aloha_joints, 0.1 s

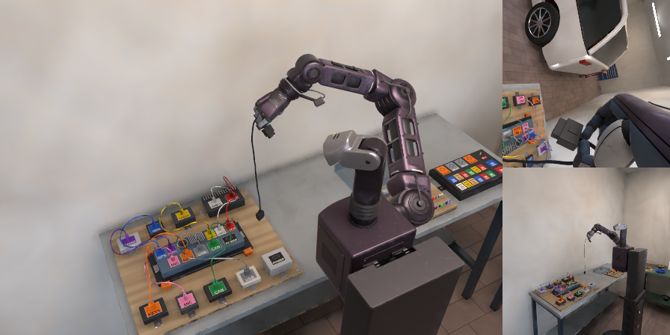R joints 122 27 -79 93 129 -63 -51, 423 74 560, 43 28 -86, -43 90 7, 0, tips 14 30 90, 16 45 92, 6 38 53, -9 36 47, -18 35 43. Torso joints 774. Base. Camera -523 495 1311, 70 -28 -65, -42 -91 -6
[2.121, 0.475, -1.378, 1.616, 2.259, -1.093, -0.892, 0.00, 0.014, 0.030, 0.090, 0.016, 0.045, 0.092, 0.006, 0.038, 0.053, -0.009, 0.036, 0.047, -0.018, 0.035, 0.043, 0.774, 0.000, 0.000, 0.000]

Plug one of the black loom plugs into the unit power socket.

[2.106, 0.487, -1.361, 1.536, 2.277, -1.167, -0.966, 0.00, 0.015, 0.037, 0.087, 0.017, 0.038, 0.089, 0.006, 0.037, 0.054, -0.009, 0.036, 0.047, -0.018, 0.035, 0.043, 0.774, 0.000, 0.000, 0.000]
